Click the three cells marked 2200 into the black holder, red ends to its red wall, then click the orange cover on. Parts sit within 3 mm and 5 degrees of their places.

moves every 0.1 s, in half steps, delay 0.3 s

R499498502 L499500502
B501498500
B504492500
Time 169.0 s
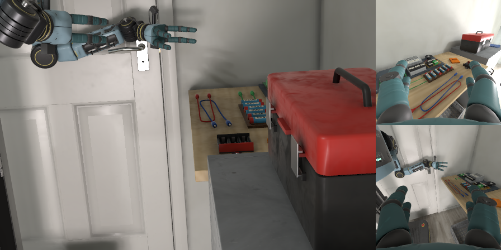C517 R439525525524519595597504475112t519434631i519566631m481566631r481434631e369466486 L490551662580510441441500419112t519566631i519434631m481434631r481566631e371560688

R497500500 B508483500
B513474499
B516466499
B520458499
B523452500
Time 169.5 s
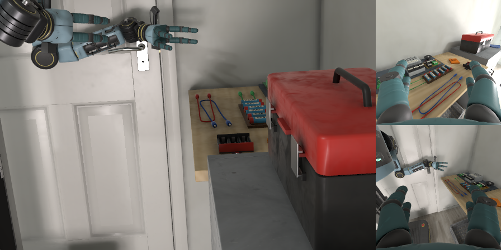C517 R441525520524519595597504475112t519434631i519566631m481566631r481434631e371466480 L493552656580510441441500419112t519566631i519434631m481434631r481566631e374560681

L498498499 B526447499
B527443499
B529439499
B530437499
B531436499
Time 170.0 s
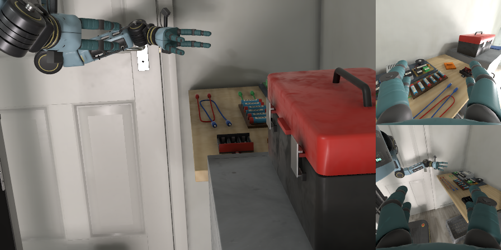C517 R452525492524519595597505474112t519434631i519566631m481566631r481434631e382466453 L504552628580511441441500420112t519566631i519434631m481434631r481566631e385560655

B530436499
B529438499
B528441499
B527445499
B525450499
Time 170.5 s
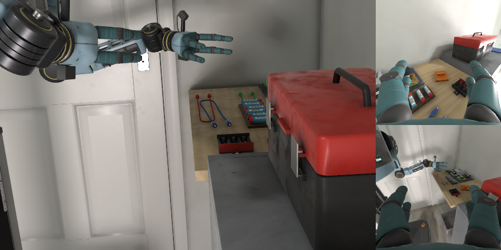C517 R466526456525519595596505474112t519434631i519566631m481566631r481434631e395466418 L519552592580511441440500420112t519566631i519434631m481434631r481566631e399560620

B521455499
B518462499
B514470499
B511478499
B506486500
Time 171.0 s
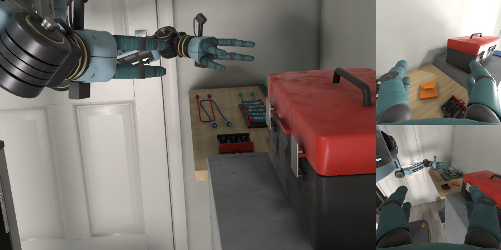C517 R477526429525519595596505474112t519434631i519566631m481566631r481434631e405466392 L529552565580511440440500420112t519566631i519434631m481434631r481566631e410560593

hold
hold
B500500500
R498504503 L499504502
R500518497e501520498 L500516497e503518500
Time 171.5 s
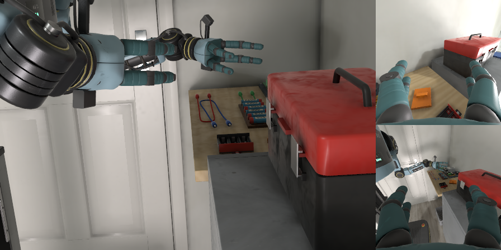C517 R479525423525519595596505474112t519434631i519566631m481566631r481434631e408465385 L532551559580511440440500420112t519566631i519434631m481434631r481566631e413560587

R501536496e500536500 L500534497e500536500
R498550499e500552500 L497552500e498550499
R498560503e502560497 L498564503e498554499
R496560505e502560497 L498562503e500554497
R498558503e501556498 L498556503e501554498
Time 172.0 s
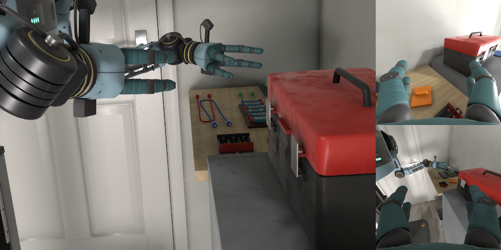C517 R479531422525519595596505474112t519434631i519566631m481566631r481434631e408471385 L532557559579511440440500420112t519566631i519434631m481434631r481566631e413565586

R499550502e500552500 L499550502e500552500
R499548502e500550500 L499548502e502552501
R499544502e499548502 L499546502e502550501
R498536503e498542503 L499536502e502550504
hold
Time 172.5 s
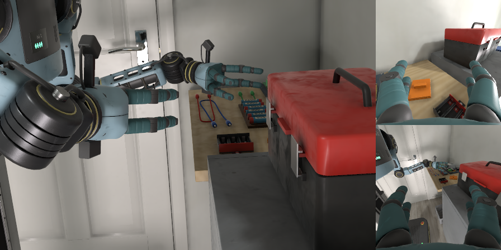C517 R479543423525519595596505474112t519434631i519566631m481566631r481434631e408483384 L532569559579511440440500420112t519566631i519434631m481434631r481566631e413576586

hold
hold
hold
R497500500
hold
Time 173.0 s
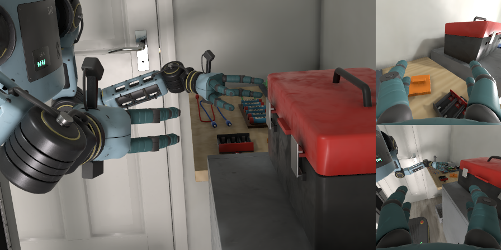C517 R479548423525519595596505474112t519434631i519566631m481566631r481434631e408488385 L532574559580511440440500420112t519566631i519434631m481434631r481566631e413582587

L498500503t500493500i500507500m500507500r500493500
L498500506502498501500t500488500i500512500m500512500r500488500
L497502510502496504500t500488500i500512500m500512500r500488500
L498502516506492509500t500489500i500511500m500511500r500489500
L498504523509488512500t500489500i500511500m500511500r500489500
L498502526511486516500t500489500i500511500m500511500r500489500
L498504529512484517500t500489500i500511500m500511500r500489500
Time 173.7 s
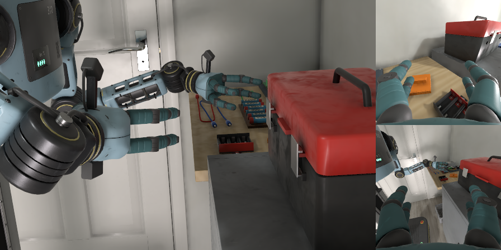C517 R479548423525519595596505474112t519434631i519566631m481566631r481434631e408488385 L532574560580512442441500419093t519554631i519445631m481445631r481555631e413582587

L498502529511482518500t500489500i500511500m500511500r500489500
L500504530511480518500t500489500i500511500m500511500r500489500
L500504530510480520500t500489500i500511500m500511500r500489500
L502504531512482521500t500488500i500512500m500512500r500488500
L502504531510482523500t500488500i500512500m500512500r500488500
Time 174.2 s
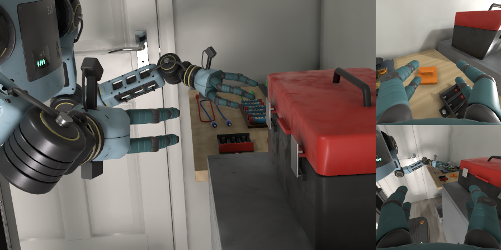C517 R479548423525519595596505474112t519434631i519566631m481566631r481434631e408488385 L532575565584527452451500413062t519538631i519460631m481460631r481540631e412581590

L502504531509480522500t500494500i500512500m500512500r500488500
L499504532509480522500t500494500i500506500m500506500r500494500
L499504532509480522500i500506500m500506500r500494500
L502506531509482522500t500494498i500506498m500506498r500494498
L502506531506482522500t500489497i500516495m500516495r500484495
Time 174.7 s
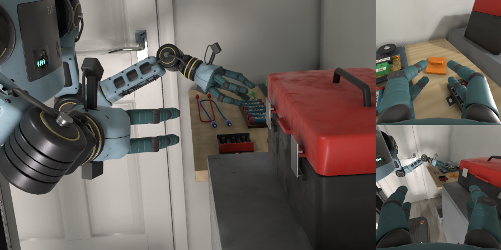C517 R479548423525519595596505474112t519434631i519566631m481566631r481434631e408488385 L532577572584543467464500407031t519523631i519476632m481476632r481524632e415581590

L502506531506482522500t500500499i500501500m500501500r500499500e534500501
L502506531505480524500t500503501
L502506531505480524500
L500506533505480524500
L500506533505482524500
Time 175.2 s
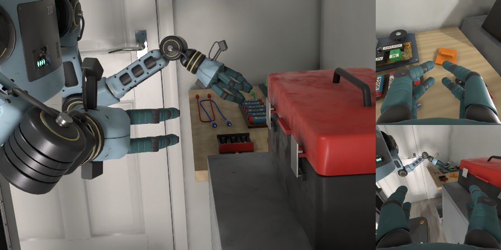C517 R479548423525519595596505474112t519434631i519566631m481566631r481434631e408488385 L533579579579558481477500403014t519516630i519485630m481485630r481515630e422581591

L502506534503482522500
L502506534502482524500
L502508531502482524500e537482520
L502506531502484521500e534478528
L501506528501486518500e527478530
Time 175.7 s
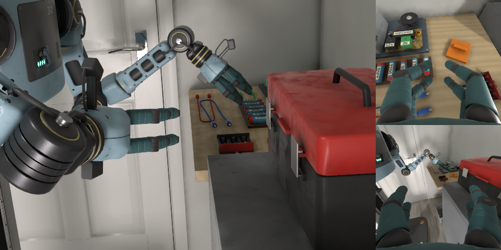C517 R479548423525519595596505474112t519434631i519566631m481566631r481434631e408488385 L533580586569572494491500400023t519520631i519480631m481480631r481520631e430579594

L500504523500488513500e520480527
L498502516500492510500e513484522
Le506490515
hold
hold
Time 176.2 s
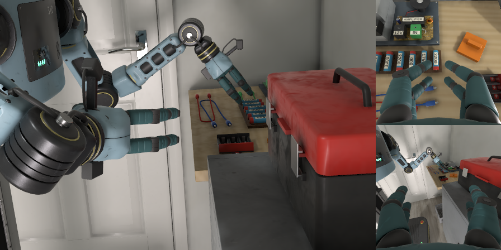C517 R479548423525519595596505474112t519434631i519566631m481566631r481434631e408488385 L534582592559581501502500400023t519520631i519480631m481480631r481520631e435575599

hold
hold
hold
L496500502
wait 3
L507504500
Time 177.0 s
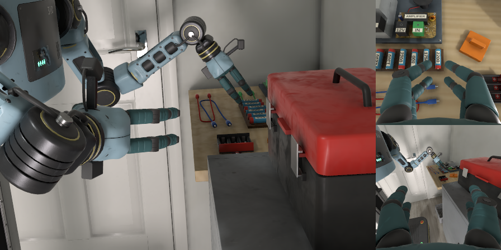C517 R479548423525519595596505474112t519434631i519566631m481566631r481434631e408488385 L533582593557582502503500400023t519520631i519480631m481480631r481520631e435575600

L519510502e509490512
L535522504e517482518
L546532505
L552540504
L553542502e530484507
L546544502e525486506
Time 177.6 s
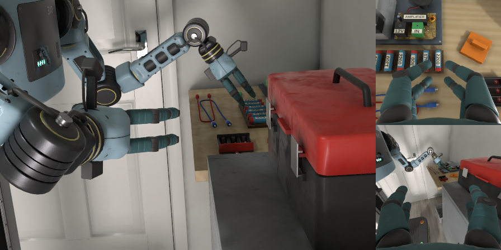C517 R479548423525519595596505474112t519434631i519566631m481566631r481434631e408488385 L537585593557582502503500400023t519520631i519480631m481480631r481520631e438572602

L538544503
L525536504
L514528501
L507518500
L502512501501498498500t500495500i500505500m500505500r500495500
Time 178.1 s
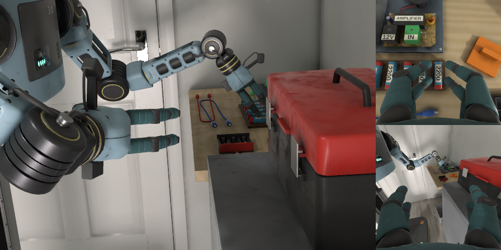C517 R479548423525519595596505474112t519434631i519566631m481566631r481434631e408488385 L548594594557582502503500400023t519520631i519480631m481480631r481520631e443570602

L499508502
L497506500i500506500m500506500r500495500
Lt500495500i500506500m500506500r500494500
Lt500495500i500505500m500501500r500499500
L499502502t500495500i500506500
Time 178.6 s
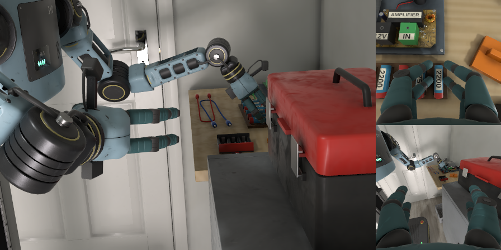C517 R479548423525519595596505474112t519434631i519566631m481566631r481434631e408488385 L549598594557582503504500400016t519516631i519484631m481484631r481517631e444571602

Lt500495500i500506500r500500499
Lt500495500i500506500
Lt500495500i500505499
Lt500499500m500504499r500496499
Lt500493496i500512494m500514495r500486495
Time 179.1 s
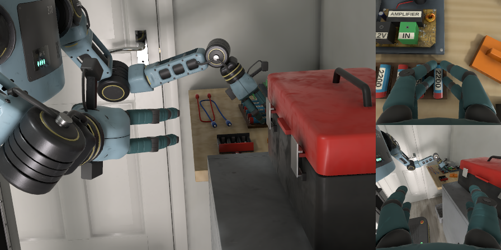C517 R479548423525519595596505474112t519434631i519566631m481566631r481434631e408488385 L549598594557582503504500400001t519509631i519492631m481484632r481516631e444571602

Lt500499498i500505497m500507498r500494498
Li500504498m500506498
hold
hold
hold
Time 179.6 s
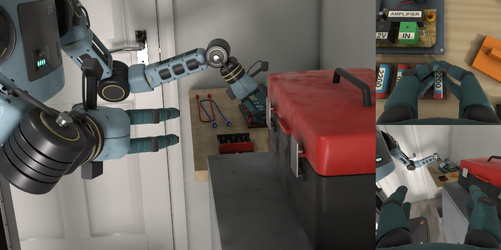C517 R479548423525519595596505474112t519434631i519566631m481566631r481434631e408488385 L549598594557582503504501400000t519508630i519495630m481485631r481516631e444571602

L499494502498494499500
L498484499498486499500e508494506
L500464493500474500500e519484512
L501450486500464500500e531472516
L500446473500456500500e543468510
L502450461500452500500e550468500
L500460450500452500500e557472490
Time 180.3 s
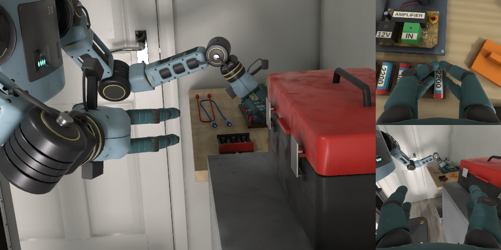C517 R479548423525519595596505474112t519434631i519566631m481566631r481434631e408488385 L549595593557582508514500401000t519508630i519495630m481485631r481516631e446569603

L496468445497452500500e559474482
L492478441497452500500e556476475
L486482439497452500500e558472473
L480488440500452500500e554470471
L474492441500452500500e552472467
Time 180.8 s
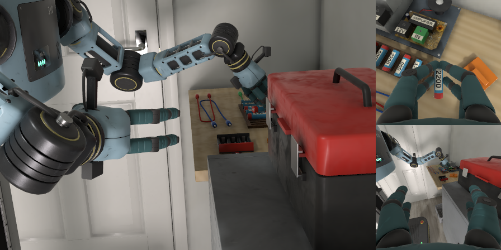C517 R479548423525519595596505474112t519434631i519566631m481566631r481434631e408488385 L550586584551582527548500412000t519508630i519495630m481485631r481516631e457563601

L470496443500452500500e547478460
L466500445500452500500e542484457
L461502446499452502500e538484456
L456504445497452500500e545458474
L451508448497452500500e553422492
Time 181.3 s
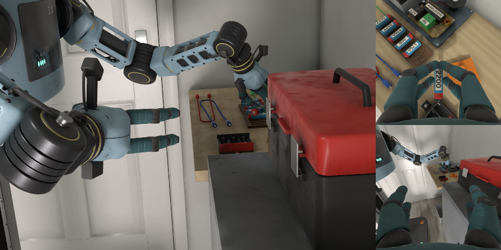C517 R479548423525519595596505474112t519434631i519566631m481566631r481434631e408488385 L545584571538582544576500435000t519508630i519495630m481485631r481516631e468557594

L447510458499452502500e556404499
L444516468499452502500e548410493
L443520472499450502500e538428483
L447524478499450502500e528452476
L453528482498452503500e520474473
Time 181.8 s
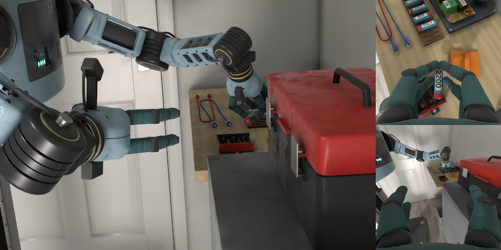C517 R479548422525519595596505474112t519434631i519566631m481566631r481434631e408488385 L535585560521581554594499465000t519508630i519495630m481485631r481516631e478543591

L467528488498460503500e511488478
L479524494497472500500e509496482
L491514498497484500500e504498491
hold
hold
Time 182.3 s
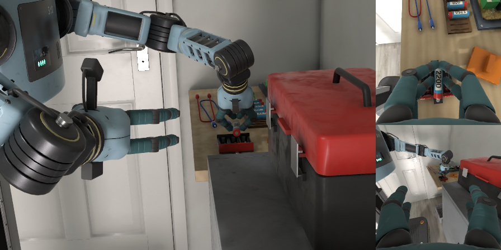C517 R479548422525519595596505474112t519434631i519566631m481566631r481434631e408488385 L525591555501581558600500498000t519508630i519495630m481485631r481516631e482537587

hold
L496504502500500500500
L496510502500498500500e504494495
L496516502e505492494
L499518502e505490494
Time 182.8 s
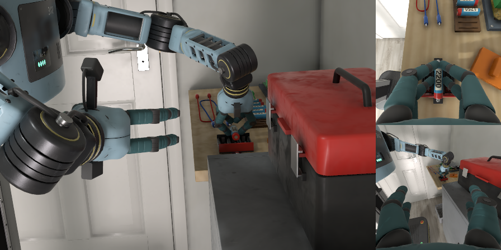C517 R479548422525519595596505474112t519434631i519566631m481566631r481434631e408488385 L525592555498582557600500503000t519508630i519495630m481485631r481516631e483537586

L499516502e504492495
L499512502e504494495
L497508500t500501500i500499500m500503499r500497499e504492495
L497506500t500507501i500491501m500499500r500501500e504492495
Lt500511501i500487501m500496500r500503500e502492497
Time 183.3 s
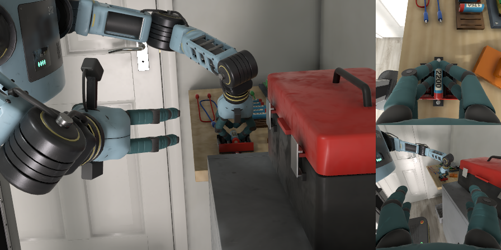C517 R479548422525519595596505474112t519434631i519566631m481566631r481434631e408488385 L524596555498582558600500504000t519508630i519495630m481485631r481516631e483535585

Lt500510501i500488501m500495500r500503500
Li500492500m500495500r500504500
Lm500497500
Lm500499500
L498498503r500501500
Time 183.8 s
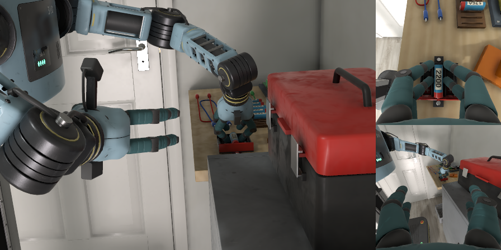C517 R479548422525519595596505474112t519434631i519566631m481566631r481434631e408488385 L524597555498582557600500504020t519519631i519482632m481481631r481519631e484534585

L498488503r500499500
L498480503t500494500i500505500m500506500r500495500e504482501
L499476502e506476499
L500478503t500494500i500505500m500506500r500495500e506476499
Lt500494500i500505500m500506500r500495500e505482496
L500492503t500494500i500505500m500506500r500495500
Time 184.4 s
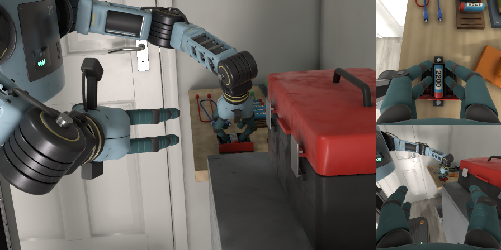C517 R479548422525519595596505474112t519434631i519566631m481566631r481434631e408488385 L524595555498582557600500504018t519517632i519482631m481482631r481519631e484532586

L498498503t500494500i500505500m500506500r500495500e505488494
L498502503t500494500i500505500m500506500r500495500e505488494
L498508503i500505500m500506500r500495500e504486495
L496514502i500505500r500495500e506494489
L499518502i500505500r500495500e502500494
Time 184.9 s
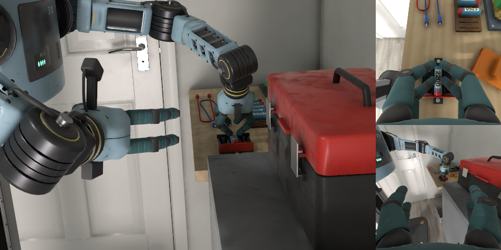C517 R479548422525519595596505474112t519434631i519566631m481566631r481434631e408488385 L525593555498582557600500504002t519508632i519490631m481490631r481512631e485528585

L499522502t500494497i500507496m500508496r500494497e503508490
L499524502t500495498i500505497m500507497r500496498
L499524502i500505497
L499524502m500507497
L499526502t500496498r500495498
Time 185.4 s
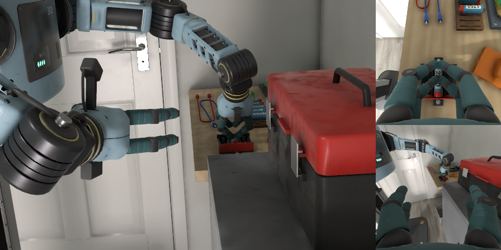C517 R479548422525519595596505474112t519434631i519566631m481566631r481434631e408488385 L524595555498582557600500504000t519505632i519493632m481493632r481508631e485528584

L500524503
hold
L500524503500500503500t500497498i500505498
hold
hold
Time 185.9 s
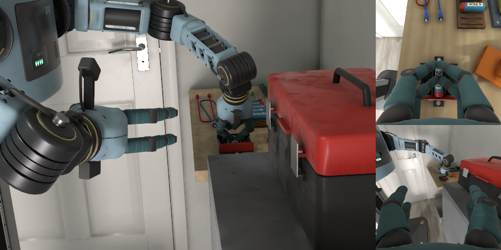C517 R478548423525519595596504474112t519434631i519566631m481566631r481434631e408488385 L524596555498582557600499504000t519504631i519492631m481493631r481510631e485528584

L501508508i500504498
L502490514t500497499m500506498
L505470536502506501500t500502499i500500498m500502499r500498499
L508454559503514500500t500510500i500492500m500494500r500505500
L510450580501526498500t500515500i500487500m500488500r500512501
L510456587501538498500t500514501m500487501r500511501
